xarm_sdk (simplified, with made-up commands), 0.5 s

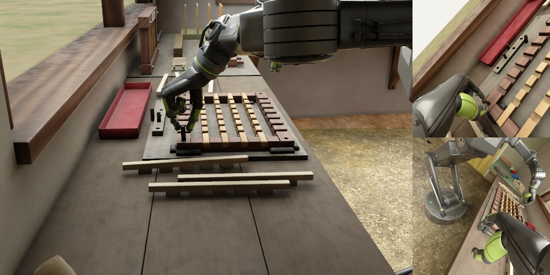R 441 -385 83, 0 0 -100, -35 94 0, 43, tips 15 18 124, 24 75 125, 7 76 125, -10 40 66, -21 39 59. L 542 170 60, -1 -1 -100, -100 -1 1, 4, tips 15 -34 124, 16 -61 125, 7 -45 63, -10 -43 56, -22 -42 51. Base. Camera 220 1016 378, 28 -89 -36, -95 -30 -1
right.set_servo_cartesian([440.6, -385.5, 83.2, -179.8, -0.1, -159.8])
right.set_gripper_position(377)
right.move_thumb(14.8, 18.0, 124.3)
right.move_index(23.8, 75.4, 125.2)
right.move_middle(6.5, 75.7, 125.1)
right.move_ring(-9.8, 40.1, 65.9)
right.move_little(-21.0, 38.8, 59.3)
left.set_servo_cartesian([541.7, 169.8, 59.7, 179.6, -0.3, -89.5])
left.set_gripper_position(36)
left.move_thumb(15.1, -33.8, 124.0)
left.move_index(16.1, -60.7, 125.3)
left.move_middle(6.6, -45.1, 62.6)
left.move_ring(-10.0, -42.9, 55.8)
left.move_little(-21.9, -41.6, 50.9)
base.move(0.0, 0.0, 0.0)

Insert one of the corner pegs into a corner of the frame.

right.set_servo_cartesian([440.7, -385.3, 83.1, -179.8, -0.2, -159.8])
right.set_gripper_position(380)
right.move_thumb(14.8, 17.6, 124.4)
right.move_middle(6.5, 75.5, 125.1)
right.move_ring(-9.8, 40.2, 65.8)
right.move_little(-20.7, 38.8, 59.3)
left.set_servo_cartesian([544.0, 169.8, 77.4, 179.6, -0.3, -89.5])
left.set_gripper_position(61)
left.move_thumb(15.1, -31.6, 124.0)
left.move_index(15.2, -62.6, 125.3)
left.move_middle(6.7, -44.0, 70.8)
left.move_ring(-9.9, -40.8, 64.5)
left.move_little(-21.4, -39.4, 58.5)
base.move(-0.2, 0.0, 0.0)
